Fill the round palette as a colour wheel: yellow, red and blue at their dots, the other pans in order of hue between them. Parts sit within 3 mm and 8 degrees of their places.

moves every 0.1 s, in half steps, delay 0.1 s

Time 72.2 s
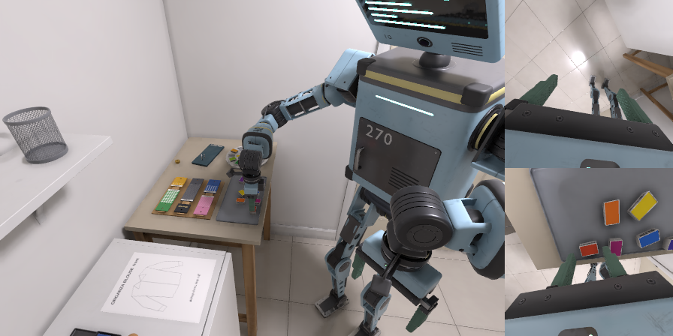C535 R497686455500600500508500600050e524621527 L561626322500600500446500584110e637570310

R502528499500500500483
R502516499
R500506500
hold
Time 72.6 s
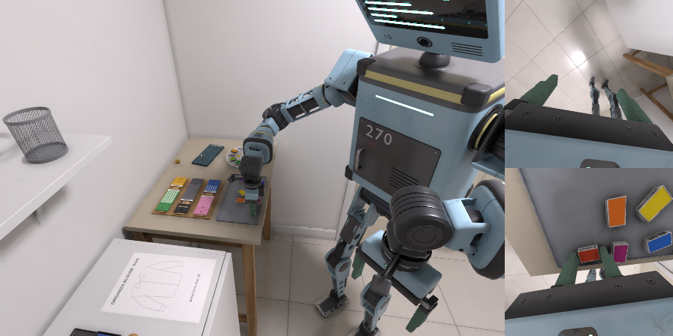C535 R498692455500600500508500600035e525623525 L561626322500600500446500584110e637570310

hold
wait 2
R498476501e492484507
R498452505
R498456530
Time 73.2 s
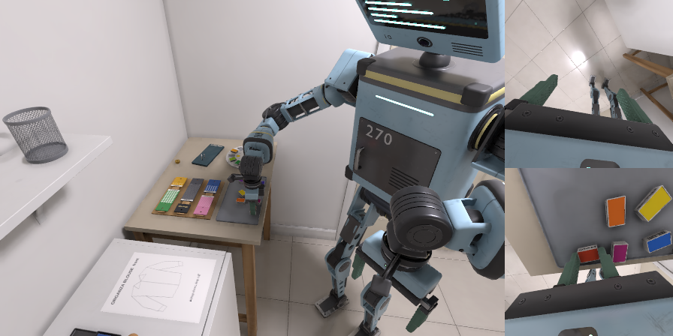C535 R498690455500600500508500600035e524622526 L561626322500600500446500584110e637570310

R497476561
R495484587
R494486606
R494490610500498500500
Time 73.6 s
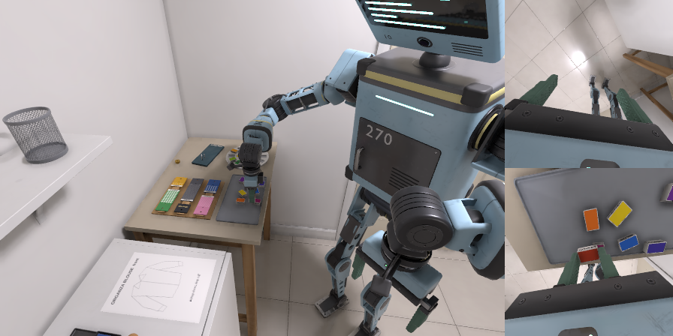C535 R497683467500600500508500600035e526615537 L561626322500600500446500584110e637570310

R495492612
R492492611
R492492611
R494496610
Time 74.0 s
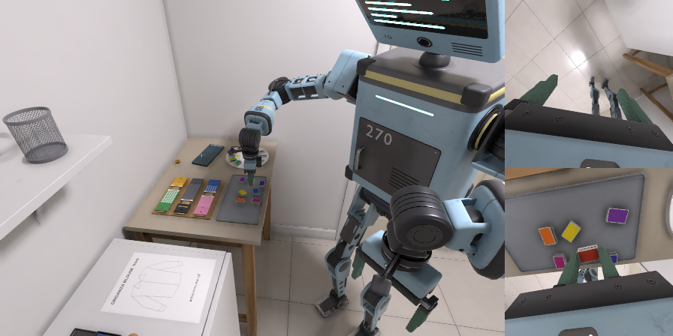C535 R496681491500600500508500600035e533601554 L561626322500600500446500584110e637570310

R492496611
R492498611
R494498610
R494500610
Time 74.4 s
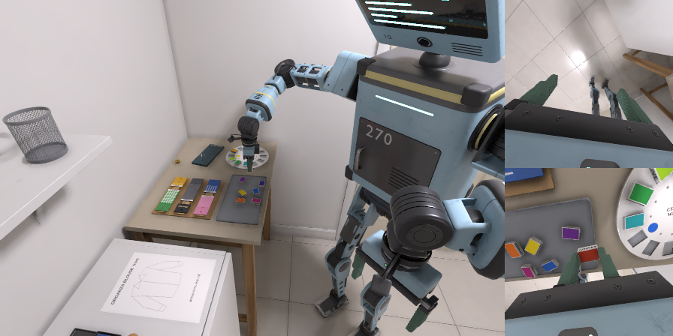C535 R495680516500600500508500600035e540586563 L561626322500600500446500584110e637570310

R495502612
R495502612500498500500
R492502611
R492504611
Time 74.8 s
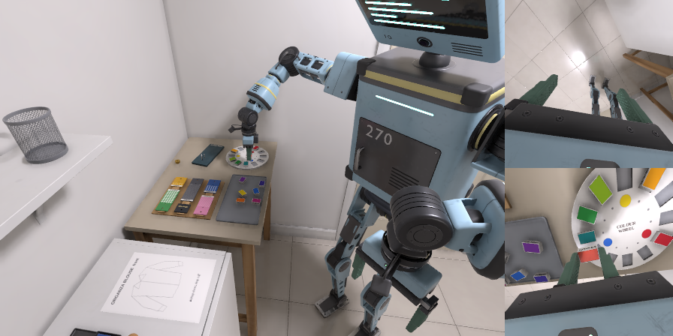C535 R493680540500600500507500600035e545574566 L561626322500600500446500584110e637570310

R494506610
R494508610
R495510608
R496512589
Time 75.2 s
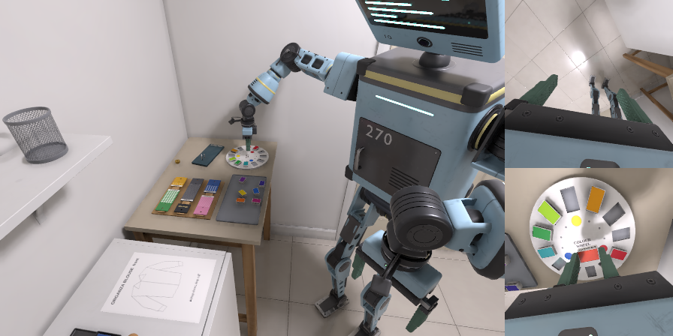C535 R492681564500600500507500600035e546572567 L561626322500600500446500584110e637570310

R495514566
R499520535
R501524511
R500516500
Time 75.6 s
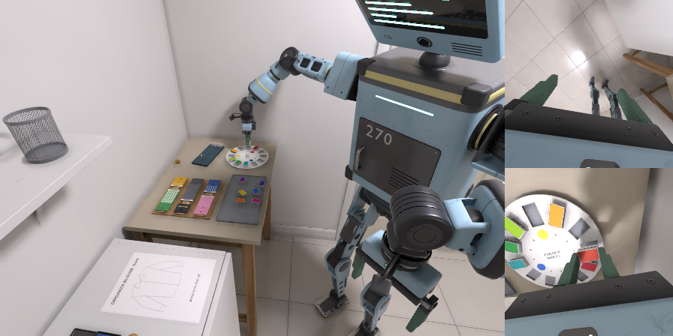C535 R491685579500600500507500600035e545576567 L561626322500600500446500584110e637570310

hold
hold
hold
R500508500
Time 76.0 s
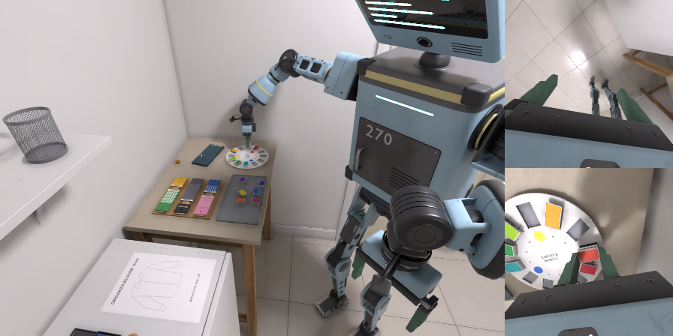C535 R491687579500600500507500600035e545578567 L561626322500600500446500584110e637570310

R501516502
R501520502
R500518500499500498511
R499512498
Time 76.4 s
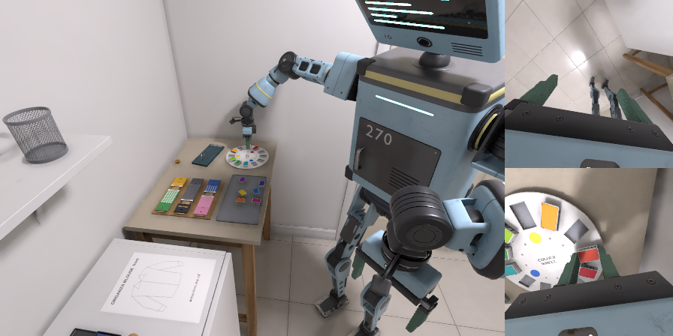C535 R491690579500600500507500600036e544580567 L561626322500600500446500584110e637570310

R500504500
hold
hold
hold
R500482500
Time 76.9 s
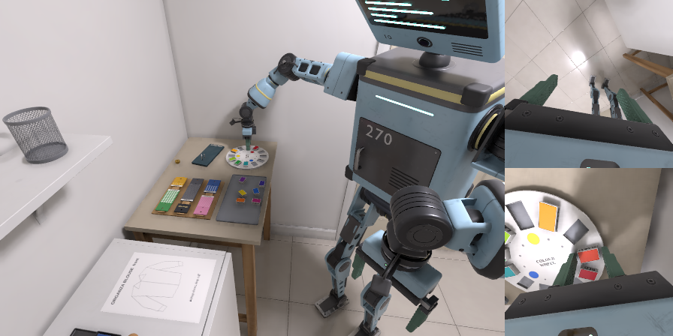C535 R491691579500600500507500600046e544581566 L561626322500600500446500584110e637570310

R500464496500498500504
R503464471501496502500
R506476440500494500500
R509482416500494500500
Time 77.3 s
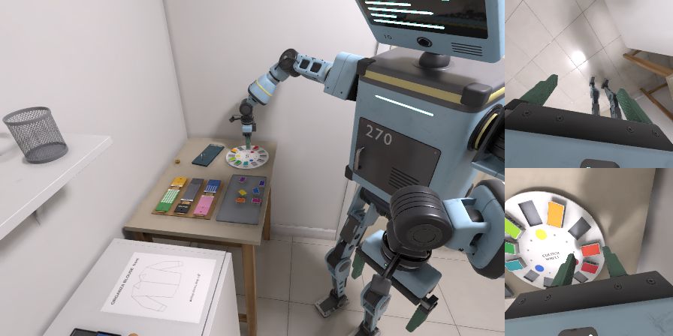C535 R492685577500600500505500600050e545576567 L561626322500600500446500584110e637570310

R510486401500494500500e505484502
R511490394500492500500e503494501
R511490394500492500500e500504500
R511492396500494500500
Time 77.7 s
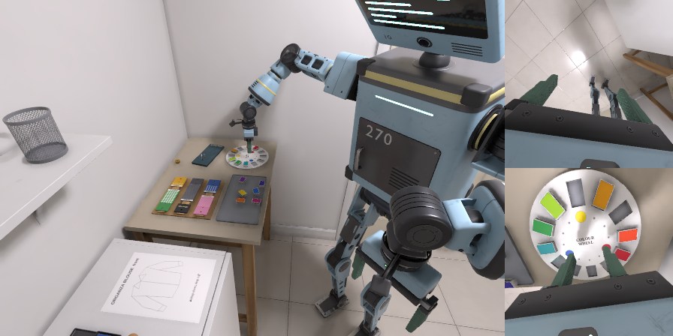C535 R494682556500600500500500600050e546572567 L561626322500600500446500584110e637571310

R511494394498494501500
R512500393499492498500
R512500393499492498500
R512500393500494500500
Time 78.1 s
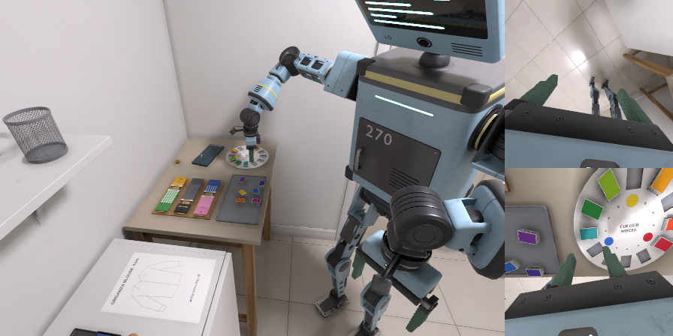C535 R496681533500600500494500600050e544577566 L561626322500600500446500584110e637570310

R511502394500494500500
R510506392498492501500
R511508394498492501500
R512508393500492500500
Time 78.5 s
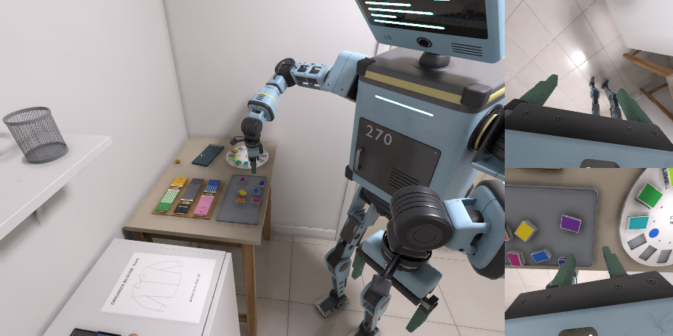C535 R498682510500600500489500599050e539588562 L561626322500600500446500584110e637570310

R511510398500492500500
R510514415500494500500
R508514436500494500500
R504508466
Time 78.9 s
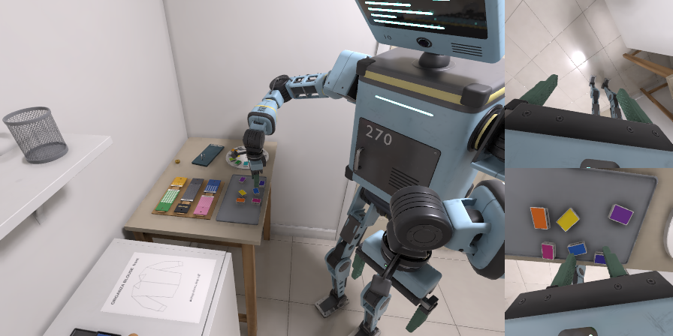C535 R501684488500600500484500599050e533603553 L561626322500600500446500584110e637570310

R501504490
hold
hold
R500500500
hold
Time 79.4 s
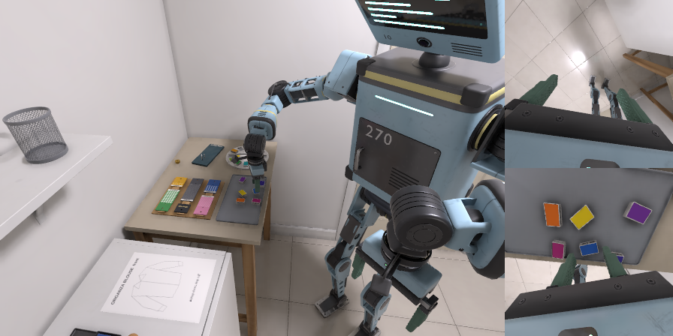C535 R501685484500600500482500598050e532607550 L561626322500600500446500584110e637570310

R500508500
R498522501
R501530502
R500530500
R500522500500500500483
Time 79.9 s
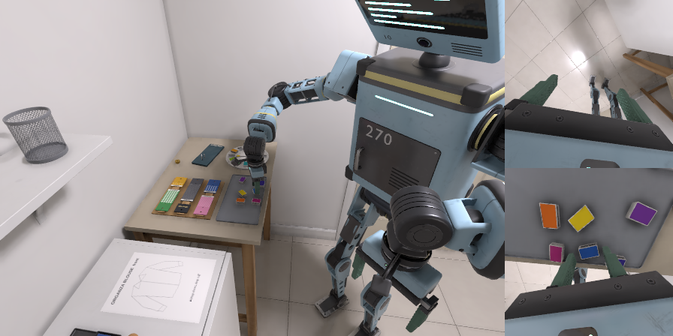C535 R501689484500600500482500598050e532608550 L561626322500600500446500584110e637571310

R500510500
hold
hold
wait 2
R500476500
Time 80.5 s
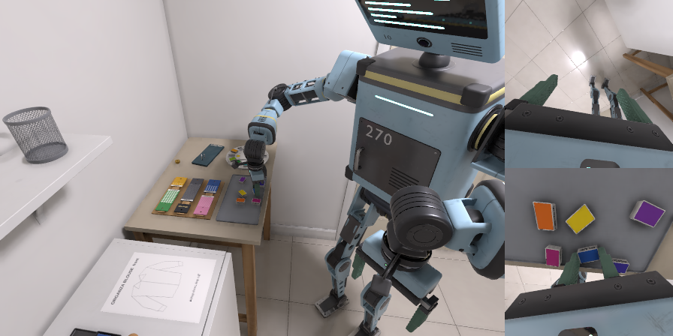C535 R501692484500600500482500598035e532610549 L561626322500600500446500584110e637570310

R500452504
R496452527500494500500
R497468554500490500500
R497478577500488500500
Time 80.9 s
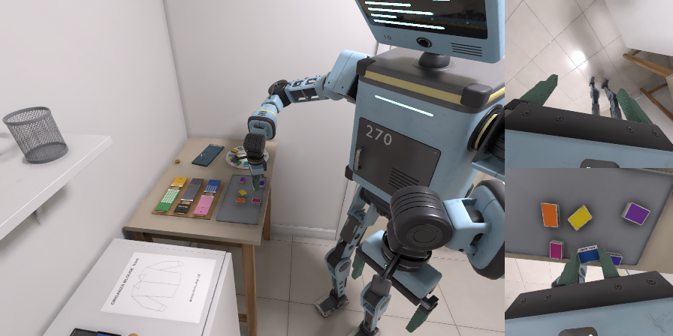C535 R501685486500600500480500598035e533605552 L561626322500600500446500584110e637570310

R497482591499488498500
R496488598499488498500
R496492598500488500500
R496496598500488500500
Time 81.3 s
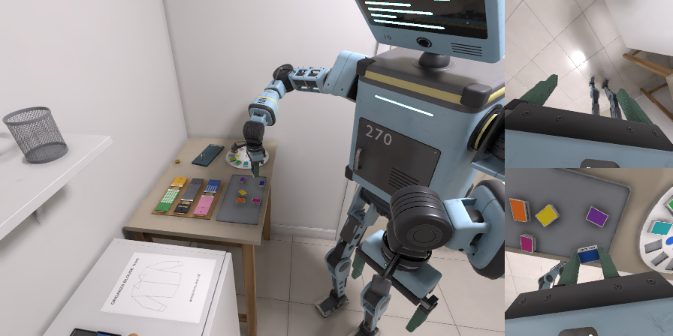C535 R500681505500600500472500596035e538590562 L561626322500600500446500584110e637570310

R496500598500488500500
R496506598500488500500
R495510596500488500500
R497516579502488499500
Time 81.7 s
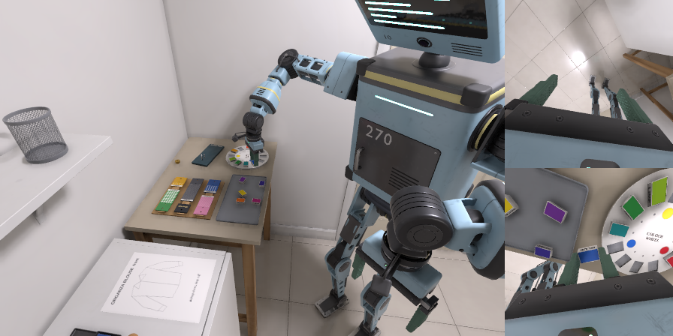C535 R500681526500600500463500593035e544577566 L561626322500600500446500584110e637570310

R498520558502488499500
R498522530
R500522509
R502516499
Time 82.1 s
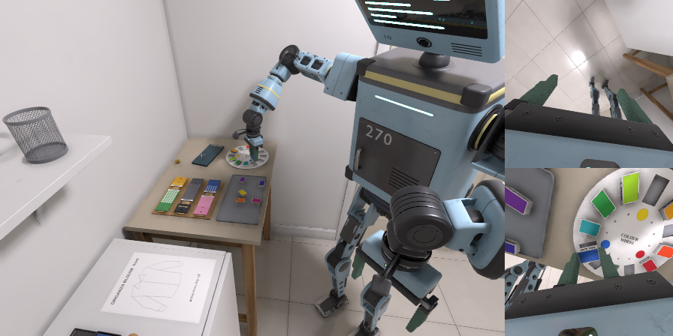C535 R499684540500600500456500590035e545574567 L561626322500600500446500584110e637571310

R500506500
hold
hold
R502510499
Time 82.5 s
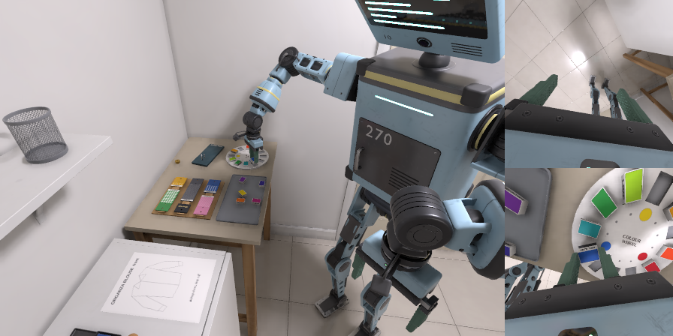C535 R499687540500600500456500590035e544576566 L561626322500600500446500584110e637570310

R502518499
R502520499
R500516500500500500511
R500512500
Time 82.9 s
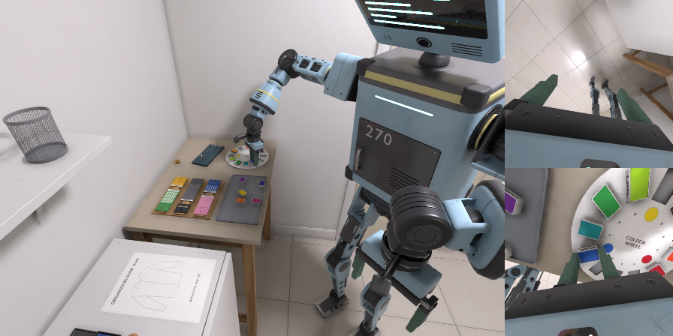C535 R499690539500600500456500590035e544578566 L561626322500600500446500584110e637570310

hold
hold
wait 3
R500480500
R501462497500502500504
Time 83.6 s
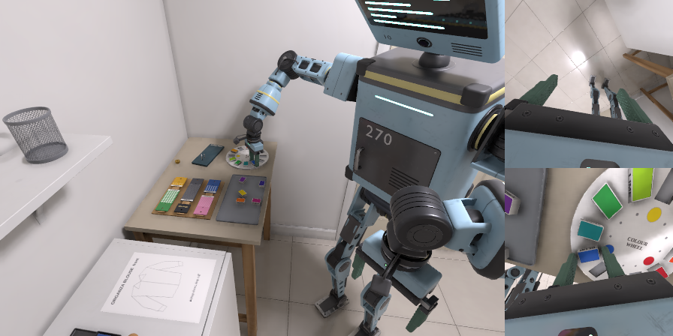C535 R499691539500600500456500590046e543579566 L561626322500600500446500584110e637570310

R504460475500514500500
R511470449500528500500
R514478429500534500500
R518484415500534500500
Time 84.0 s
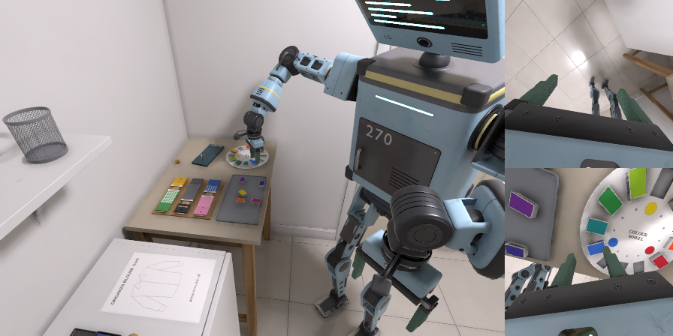C535 R501684534500600500466500594050e544575566 L561626322500600500446500584110e637570310

R519492410500534500500
R518498408500534500500
R518506408500536500500
R519510410500536500500
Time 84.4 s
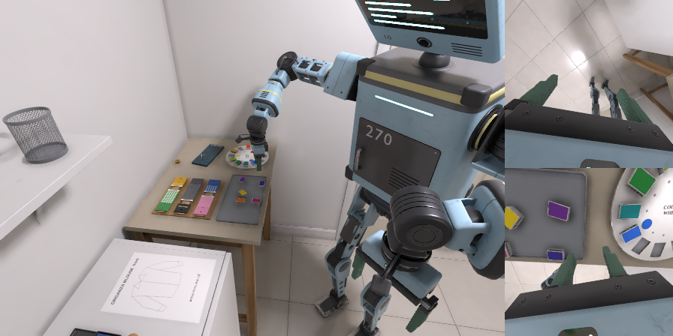C535 R504681515500600500491500600050e542582565 L561626322500600500446500584110e637570310

R516516425498534501500
R511520446498532501500
R507514471500522500500e490526485
R501504490e494506494
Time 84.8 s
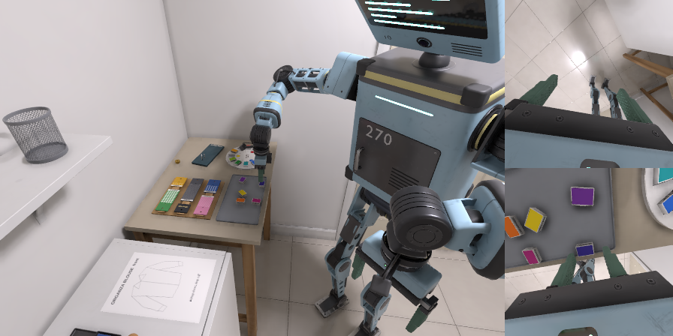C535 R508685499500600500516500599050e538595560 L561626322500600500446500584110e637570310

Re497496499
R503502501
hold
R500502500
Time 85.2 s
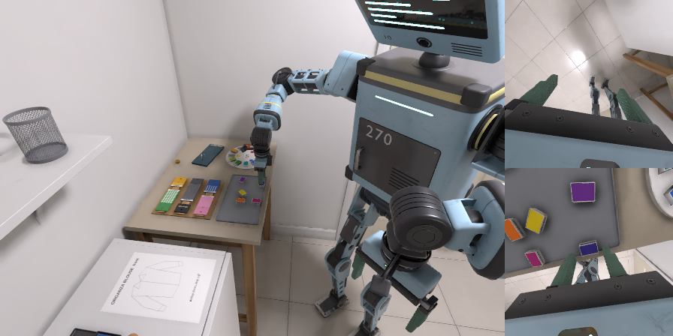C535 R508685497500600500520500598050e537595559 L561626322500600500446500584110e637571310

R500514500
R500528500
R500532500
R501526502500500500483
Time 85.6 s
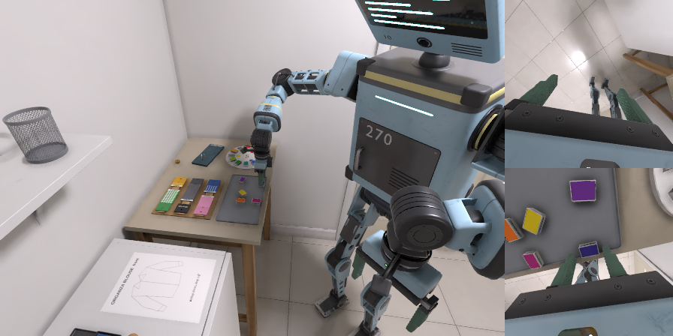C535 R508688497500600500520500598050e537597559 L561626322500600500446500584110e637571310

R501516502
hold
hold
hold
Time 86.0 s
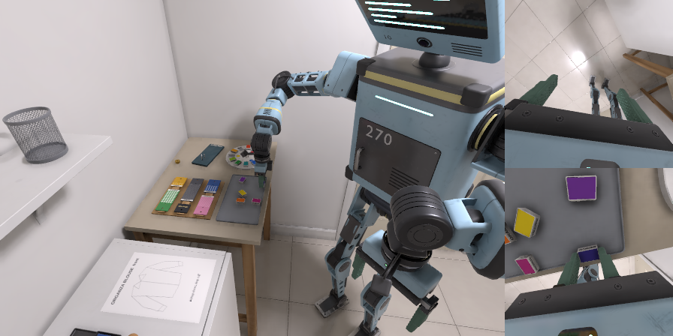C535 R508692498500600500520500598035e537599558 L561626322500600500446500584110e637570310

R500478500
R499454503500496500500
R498456517500484500500
R500470534500470500500
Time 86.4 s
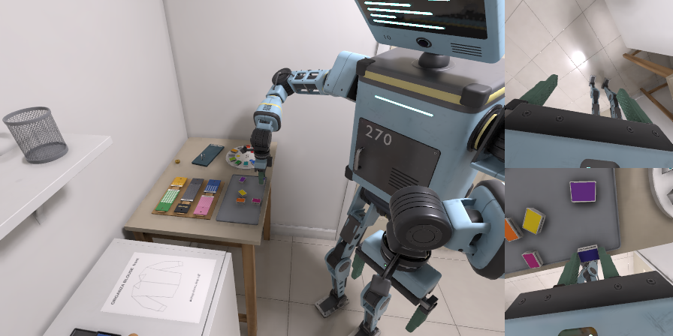C535 R508686498500600500517500599035e537596559 L561626322500600500446500584110e637571310

R499480548500462500500
R498484558500460500500
R500488562500460500500
R500490564500462500500
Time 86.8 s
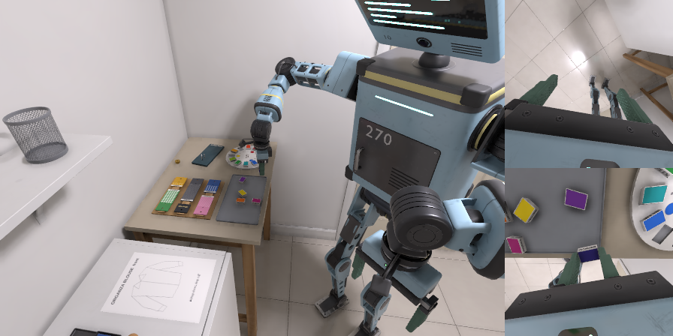C535 R508682509500600500489500599035e540586564 L561626322500600500446500584110e637571310

R499494564500462500500
R498496563500462500500
R499498560499460498500
R500500562499460498500
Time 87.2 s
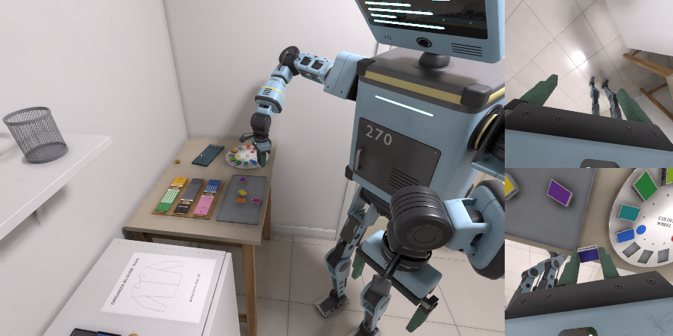C535 R508680523500600500461500592035e545575567 L561626322500600500446500584110e637571310

R499502564500462500500
R500504564501462502500
R500508562500460500500
R499510560500460500500
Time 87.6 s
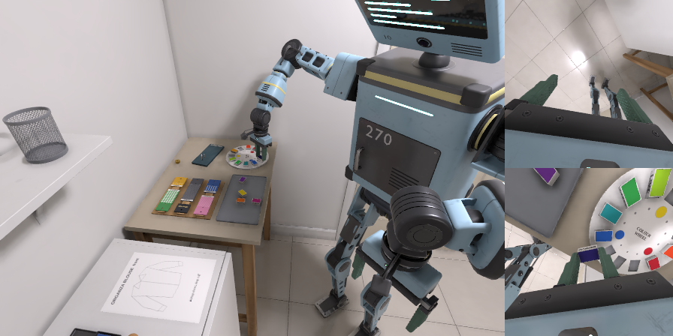C535 R508681537500600500436500577035e547568567 L561626322500600500446500584110e637571310

R498512551500460500500
R500516537502464499500
R502522520502478499500
R501524506500492500500
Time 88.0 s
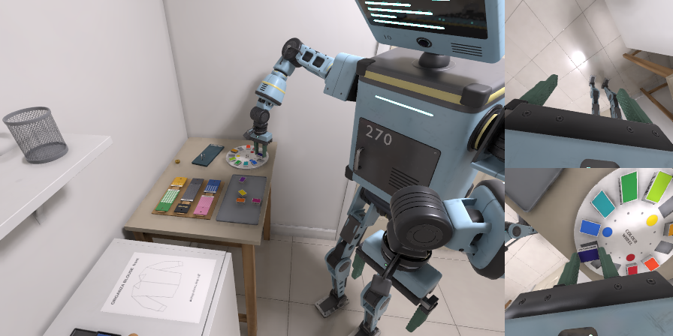C535 R507684546500600500418500557035e548567567 L561626322500600500446500584110e637571310

R500514500
hold
hold
R500508500
R500516500
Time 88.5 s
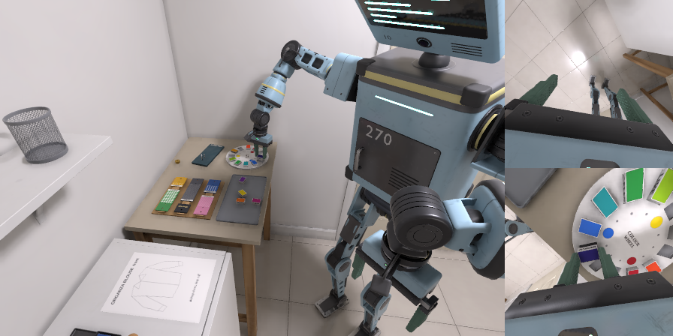C535 R508687547500600500417500556035e547569567 L561626322500600500446500584110e637571310

R500520500
R501516502500500500511
R501512502
hold
